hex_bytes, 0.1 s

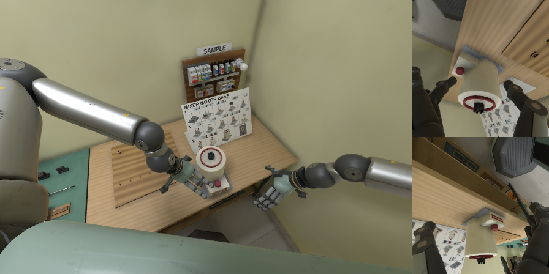R 248 621 229, -43 88 19, -42 -1 -91, 126, tips 0 -91 135, 23 90 136, 0 90 136, -23 90 137. L -62 570 254, 27 94 21, -72 6 69, 88, tips 0 54 145, 23 -102 129, 0 -52 147, -23 -98 134. Base. Head 7 51. Camera 1569, 0 78 63, 100 0 0

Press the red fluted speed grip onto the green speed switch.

8008008008008008000008008008008008008008008008008008008008C288C8088417D38C049F800800800800800800800800800800800800800800800800800
